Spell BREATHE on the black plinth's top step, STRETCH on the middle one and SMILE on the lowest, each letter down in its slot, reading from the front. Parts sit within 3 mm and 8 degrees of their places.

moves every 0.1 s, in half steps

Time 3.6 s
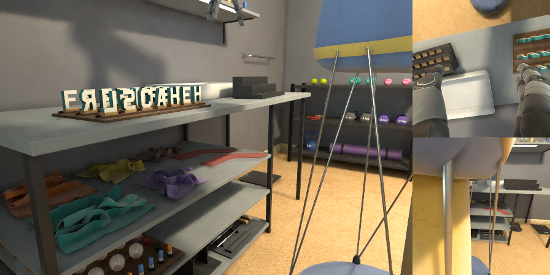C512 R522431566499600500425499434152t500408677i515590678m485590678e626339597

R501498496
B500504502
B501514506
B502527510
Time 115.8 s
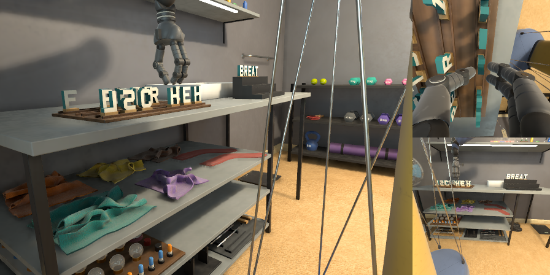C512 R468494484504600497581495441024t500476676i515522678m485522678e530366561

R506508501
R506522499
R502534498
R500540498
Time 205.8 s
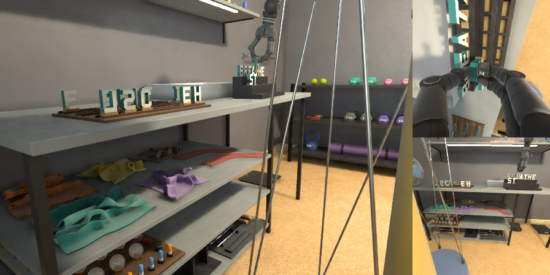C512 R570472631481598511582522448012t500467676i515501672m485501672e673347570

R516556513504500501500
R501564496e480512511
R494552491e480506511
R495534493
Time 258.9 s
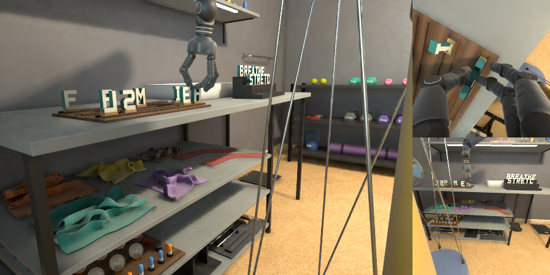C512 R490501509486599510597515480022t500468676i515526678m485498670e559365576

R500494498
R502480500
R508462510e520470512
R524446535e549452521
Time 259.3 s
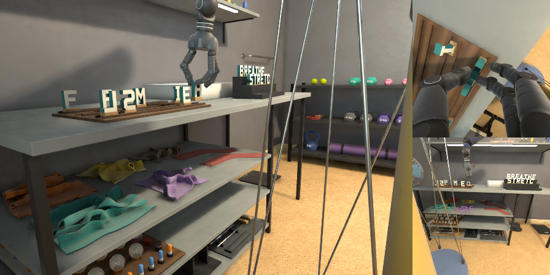C512 R492496511486599510597515480022t500468676i515526678m485498670e561361577

R542436560
R558440584500498500500
R568450597
R571462604e642460521
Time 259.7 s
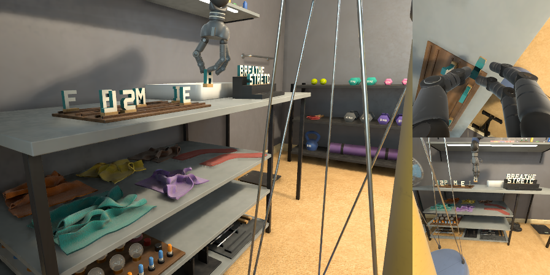C512 R504484530486599510597516481022t500468676i515526678m485498670e585351585

R572466608
R572472608502498498500
R572476606e636480498
R572478608e632484491
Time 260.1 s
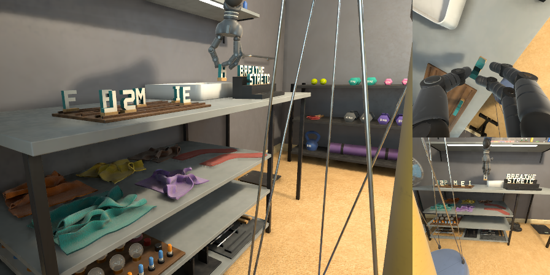C512 R519479555486598510597516482022t500468676i515526678m485498670e615344586

R574478611502498500500e628486486
R578480609e621490481
R574478609502498498500e606494476
R574476609e596496475
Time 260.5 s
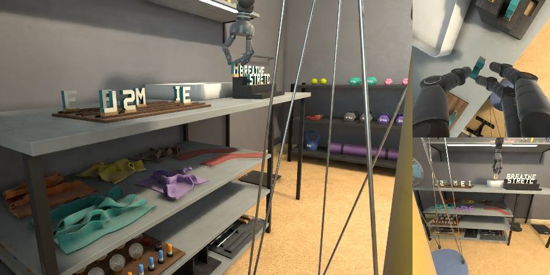C512 R535475580486598511598516484022t500468676i515526678m485498670e640342583

R572474608502498500500e588492473
R570466606502498500500
R571462604502498498500
R571458604502498498500
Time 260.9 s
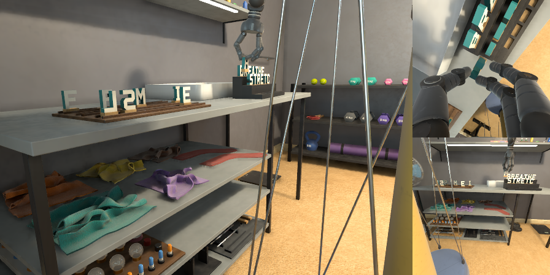C512 R550468604486598511598516486022t500468676i515526678m485498670e659340577

R570456606
R571456604502498498500e540496481
R570458606e531494485
R572460606502498498500e524498488
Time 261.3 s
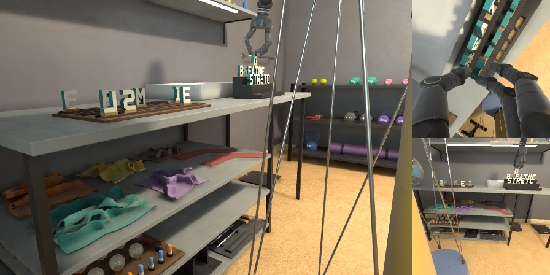C512 R566460628485598511598516488022t500468676i515526678m485498670e669340572

R572464606e516496493
R572468608502498500500e502496498
R572472608e491498504
R574482609502498498500e480498511
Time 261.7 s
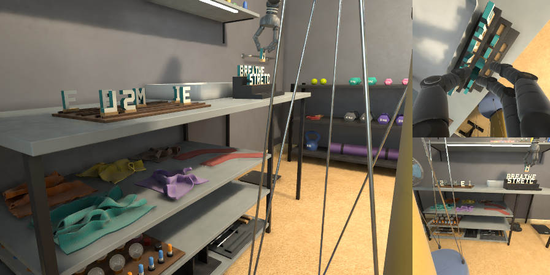C512 R581454652484598510598517489022t500468676i515526678m485498670e671339571

R570494606e469496517
R564514595e460500521
R555534579504500499500e451508522
R542566558e451520524
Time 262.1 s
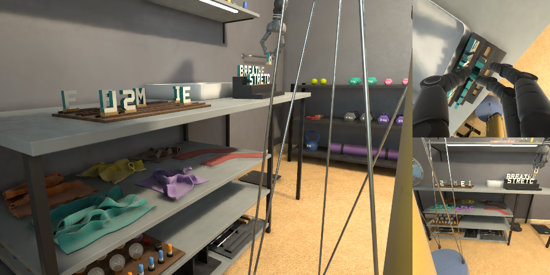C512 R594460673485598511598516490022t500468676i515526678m485498670e665339574

R527588539504498499500e445526525
R515598519e449536523
R505594505
R499574494
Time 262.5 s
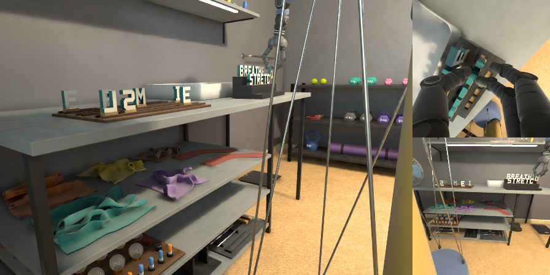C512 R597481678485598511598516491022t500468676i515526678m485498670e655345578

R497548491
R498522489
hold
hold
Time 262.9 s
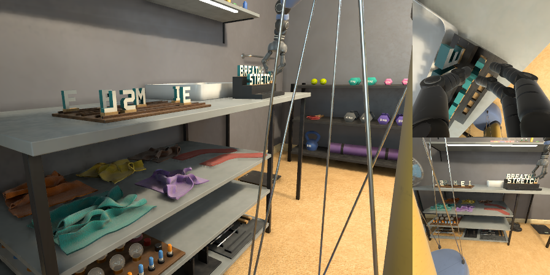C512 R597485677485598512598516491022t500468676i515526678m485498670e654347578

hold
R498496498
hold
R498496498
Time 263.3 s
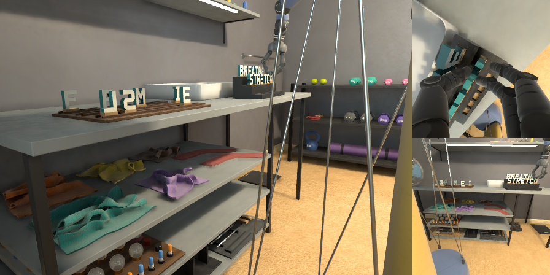C512 R596485677485598512598516491022t500468676i515526678m485498670e654347579

R498494498
hold
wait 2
R503496496
R505498497502502500500
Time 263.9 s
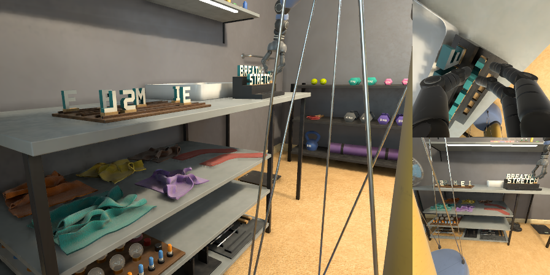C512 R596485677485598512598516491022t500468676i515526678m485498670e654347579

R505498497
R503500496
R501504496
R501508496
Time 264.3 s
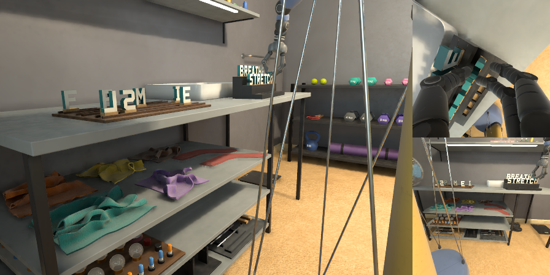C512 R597486677485598513598516491022t500468676i515526678m485498670e654348578

R501510496
R499510496
R499504496
hold
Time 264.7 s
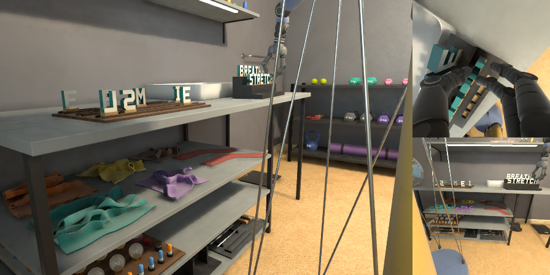C512 R597489677485598513598516490022t500468676i515526678m485498670e653349579

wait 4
R501496496
hold
hold
Rt500493501m500507504
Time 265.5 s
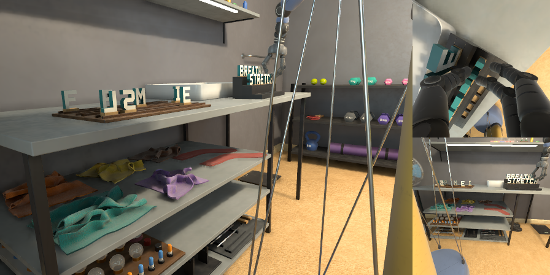C512 R597489677485598513598516491022t500468676i515526678m485498670e654349579

Rt500489501m500508504
Rt500489501m500508504
R501496496t500496500m500505503
Rt500499500m500501502
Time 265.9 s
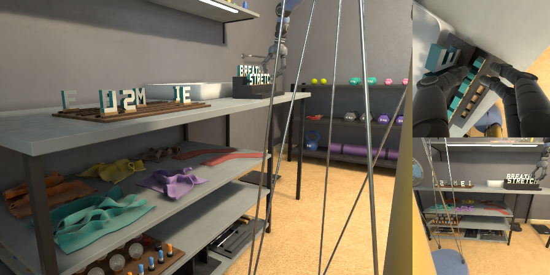C512 R598489677485598513598516490033t500461677i515526678m485507674e654349579

Rt500503500
Rt500506500m500500501
Rt500507500
Rt500503500m500501501
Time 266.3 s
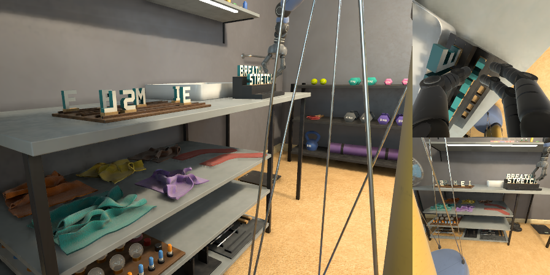C512 R597489677485598513598516491027t500467677i515526678m485507676e654349579

Rt500498500
hold
hold
Rm500501500
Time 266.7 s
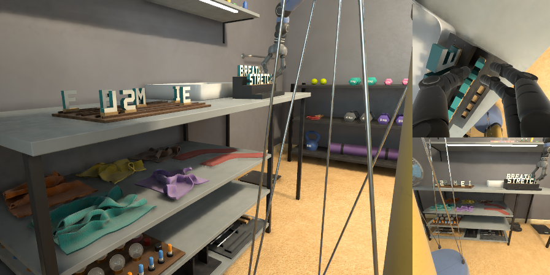C512 R597489677485598513598516491030t500465677i515526678m485507676e654349579

R499492496
R497476493
R492458486
R480442466
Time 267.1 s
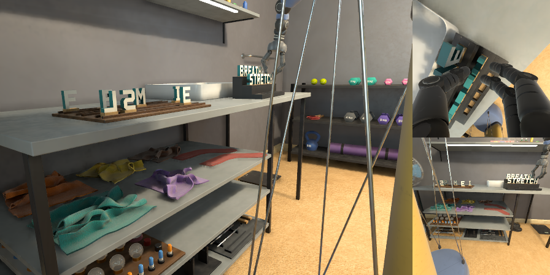C512 R596484675485598513598516491030t500465677i515526678m485508676e656347578

R464436441498502498500
R444440417498504498500
R428454402498506498500
R423468395496506497500
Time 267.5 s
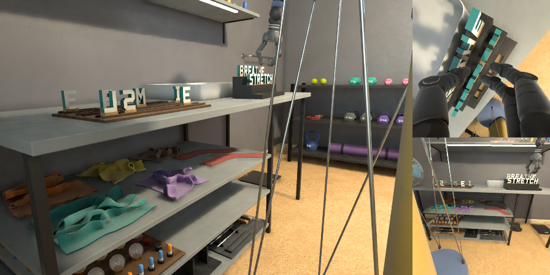C512 R583473657487598514598515487030t500464677i515526678m485508676e665344574

R420478392496506497500
R420484390495506495500e480486509
R422488391495506495500e471486513
R418490388496506497500e463492516
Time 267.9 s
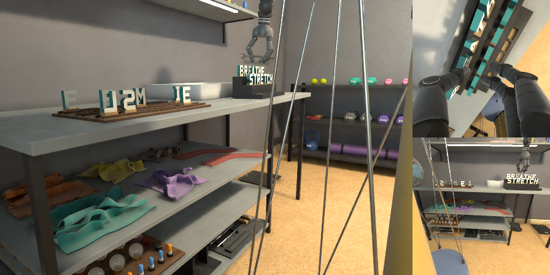C512 R567470634490599513598512482030t500464677i515526678m485508676e664341575

R421496386496508497500e460500517
R422498389494508497500e447494521
R420500390494508497500
R420500390494508497500
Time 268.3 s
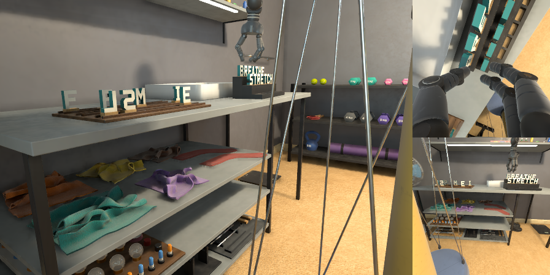C512 R550470610493599511597509476030t500464677i515526678m485508676e654340578

R420502388495508495500
R422502391497508495500e414496525
R422504391496508497500
R422506391496508497500
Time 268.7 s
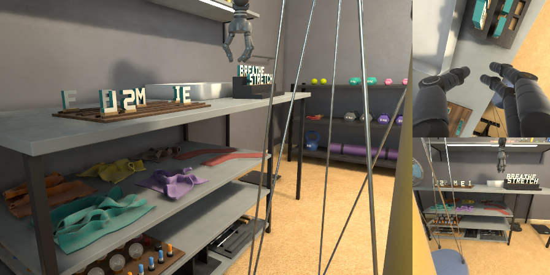C512 R534471587497600509595506470030t500464677i515526678m485508676e637340583

R422508391495508495500
R420512390495508495500e387510516
R422514393494508497500e386508510
R422514393496508497500e387514508
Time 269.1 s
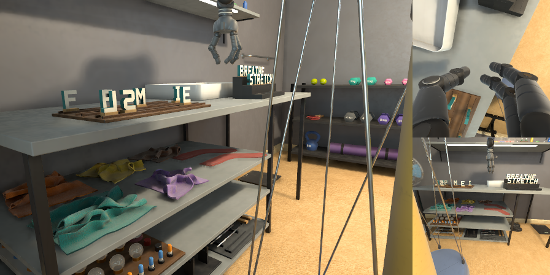C512 R517475563500600506593502464030t500464677i515526678m485508676e612341587

R426514391496508497500e386518500
R422508393496508497500
R424510393494508497500
R424510391494508497500
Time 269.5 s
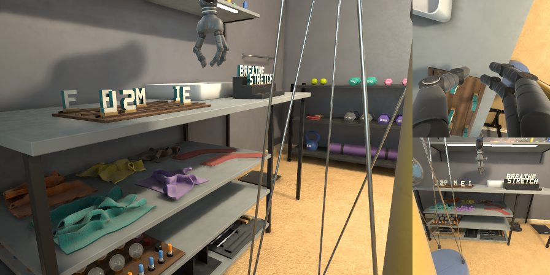C512 R501478540503600503591498458030t500464677i515526678m485508676e586345585

R422510391496510497500e380522477
R420510390496510497500e379520470
R420508392496508497500e386524465
R422510391496506497500e389528460
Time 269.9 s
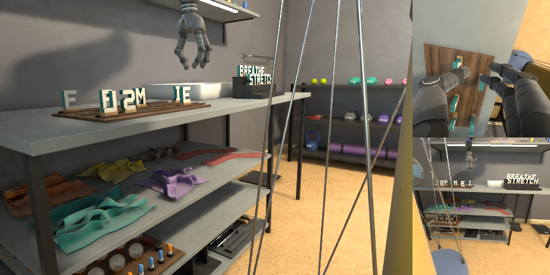C512 R486480519506600501588495452030t500464677i515526678m485508676e558350578

R426512393496508497500e394532455
R424510391496508499500e395528449
R422510393496508499500
R422512391496506499500
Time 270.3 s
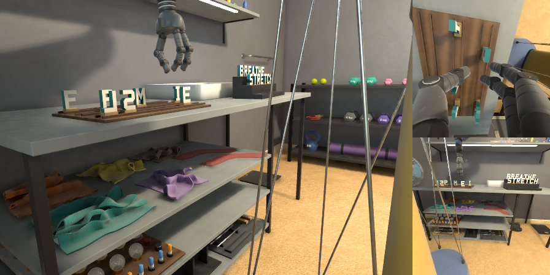C512 R468483493508600497584491447030t500464677i515526678m485508676e534355566

R422514391496506499500
R422514391496506499500
R424516391498506500500e412528425
R424516393498506500500e416524422
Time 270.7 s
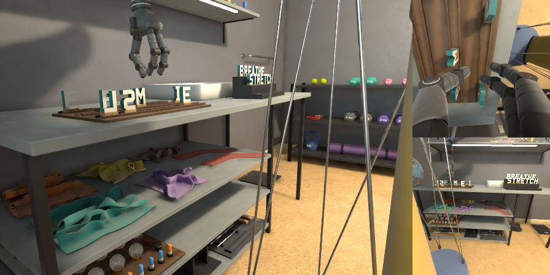C512 R452487469510599494582489443030t500464677i515526678m485508676e514362549

R425518395498506500500e419526417
R435520407e421498417
R447520423498502502500e434490427
R462518449
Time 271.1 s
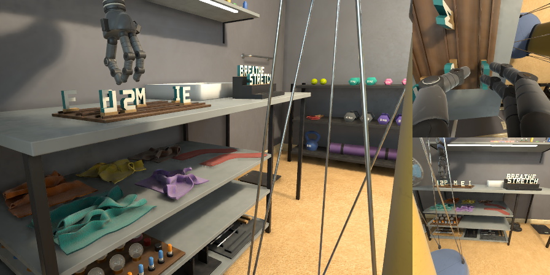C512 R439492451511599493580487441030t500464677i515526678m485508676e497363531

R479518468
R492510486
hold
hold
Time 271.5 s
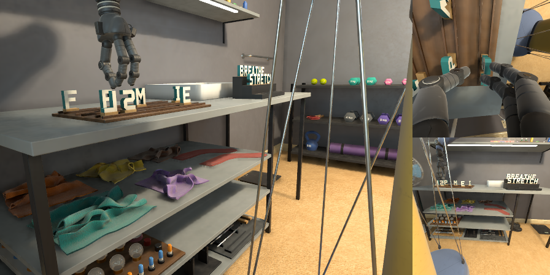C512 R437494448510599492580487442030t500464677i515526678m485508676e495365527

hold
hold
hold
R502500498
hold
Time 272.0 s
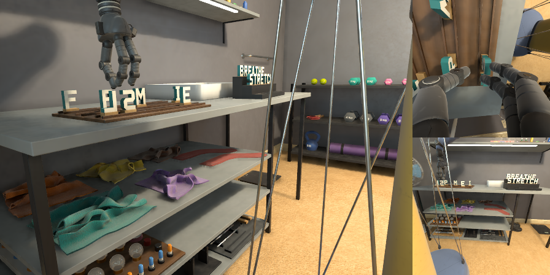C512 R437494448510599492580487442030t500464677i515526678m485508676e495366528

hold
hold
Rt500504502i500506500m500504499
hold
Rt500504502i500506500m500504500
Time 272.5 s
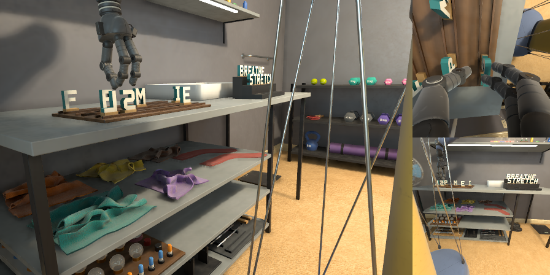C512 R437494448510599492580487442031t500468678i515531678m485511675e495366528

Rt500506501i500504500m500506501
Rt500507500m500506501
Rt500508499m500506501
Rt500508499m500506501
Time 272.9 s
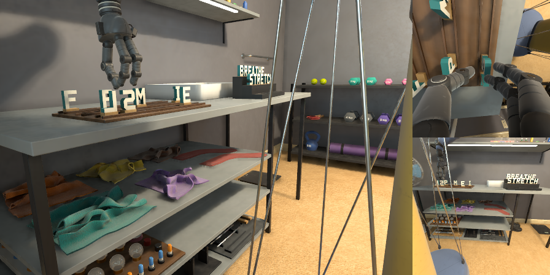C512 R437494448510599492580487442028t500476678i515534678m485518677e495366528

Rt500508499m500506501
Rt500508499m500506501
Rt500508499m500506501
Rm500506500
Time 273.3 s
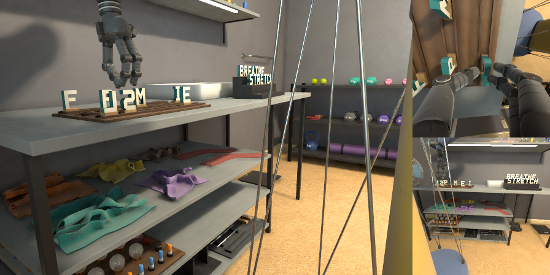C512 R437494448510599492580487442021t500486677i515534678m485525678e495366528

Rm500506500
hold
R505502495m500505500
R507510493m500505500
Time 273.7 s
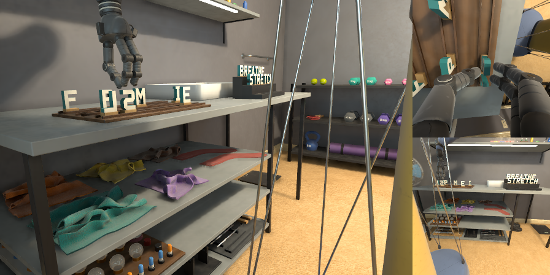C512 R438495448510599492580487442023t500488677i515534678m485531678e495366528

R505518495
R503524496
R501524496
R501520496
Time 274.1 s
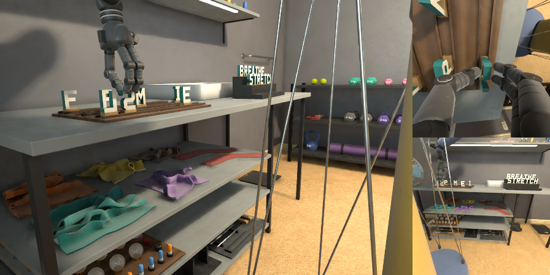C512 R438500447510599492580487442024t500488677i515534678m485534678e495369527

R500510498
hold
hold
hold
Rt500510495i500496500m500497500
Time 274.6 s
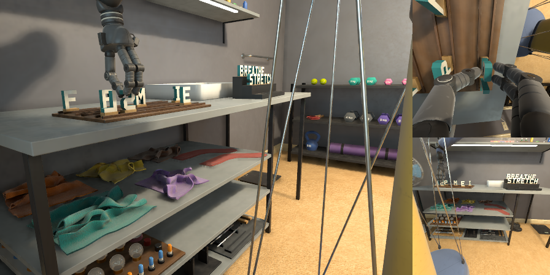C512 R438501448510599492580487442024t500488677i515534678m485534678e495370527

hold
Rt500509495
Rt500507496
Rt500509495i500498500m500497501
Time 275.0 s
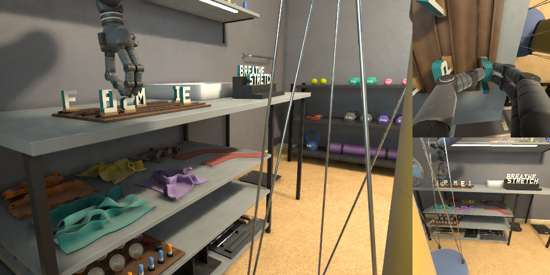C512 R438501448510599492580487442012t500498672i515532678m485533678e495370527

Rt500509495i500496500
Rt500509495
Rt500508495i500494499m500494499
hold
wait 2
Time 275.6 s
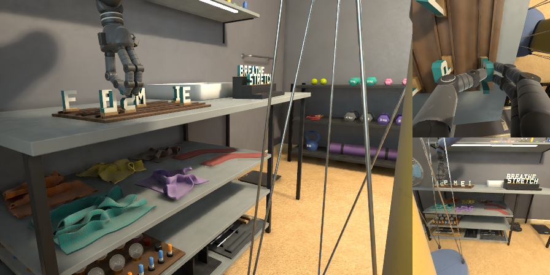C512 R438501448510599492580487442011t500501670i515534679m485534679e495370527

R500494498
R504478503
R510460510
R531448532502502500500
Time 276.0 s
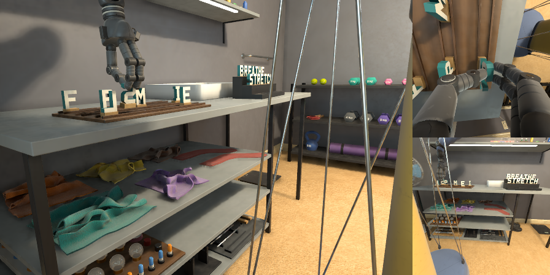C512 R440495450509599492580488441010t500501669i515534679m485534679e496368529

R553446554500506498500
R571452580498520498500e574468588
R583460592498534498500
R590468597498542498500
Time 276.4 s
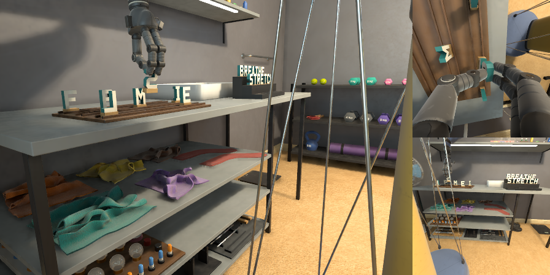C512 R455486468508599490568487428010t500501669i515534679m485534679e511361547

R590472597498546498500
R587476593496548497500e625494587
R583478590496550497500e628484580
R583480590496552497500e633480573
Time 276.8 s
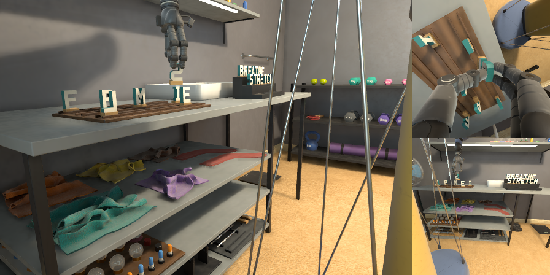C512 R473481489505599486537485408010t500501669i515534679m485534679e539358568

R585484590496556497500e643484566
R585486590496556497500e648492557
R582486588496556497500e650496547
R580488587496558499500e656498538
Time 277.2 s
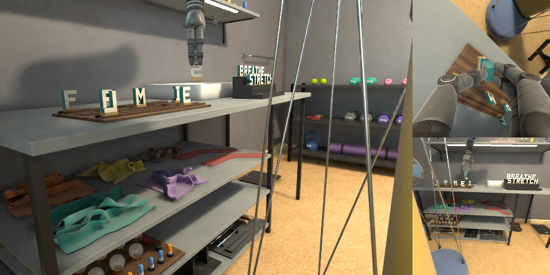C512 R491478509499598482496482402010t500501669i515534679m485534679e570356581

R580490587498558500500e656500528
R582492588498558500500e657502518
R583494590498562500500e663494511
R585496592498564502500e663498499
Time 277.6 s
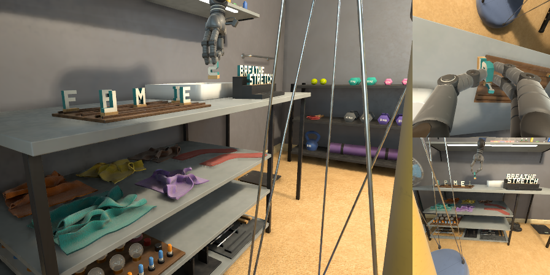C512 R508477530490598483452480414010t500501669i515534679m485534679e604355586

R587496595498566502500e667498489
R589498595498566502500e656492481
R586500599497566504500e651492472
R584500596499564504500e638494466
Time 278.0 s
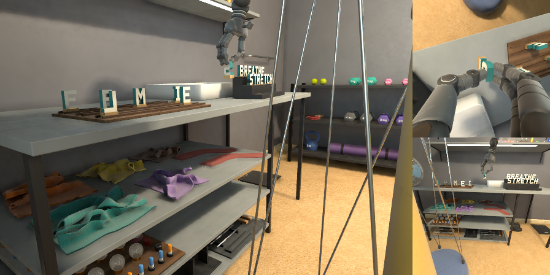C512 R526477552480597487418477448010t500501669i515534679m485534679e638354583

R588502599500564502500e629490462
R586506597500562502500
R586506599501562504500
R582506598501560504500
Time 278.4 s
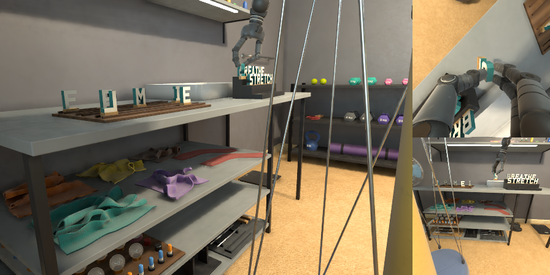C512 R545479575474597497404474491010t500501669i515534679m485534679e663352575

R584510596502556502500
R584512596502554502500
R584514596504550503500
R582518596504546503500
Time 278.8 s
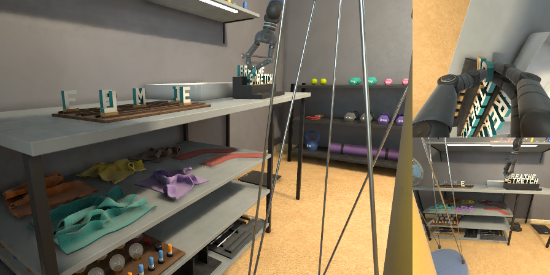C512 R563483598474596508408473529010t500501669i515534679m485534679e678351567

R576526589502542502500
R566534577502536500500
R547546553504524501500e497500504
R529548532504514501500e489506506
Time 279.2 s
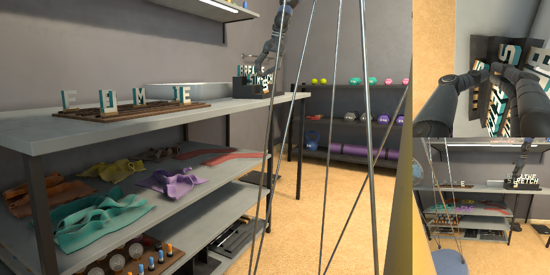C512 R574490612475596513417472548004t500504668i515531678m485531679e682351565

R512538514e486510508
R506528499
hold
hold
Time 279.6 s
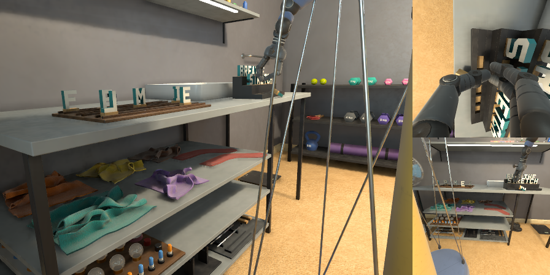C512 R576497614475596515418471550000t500507666i515527678m485528678e680352566

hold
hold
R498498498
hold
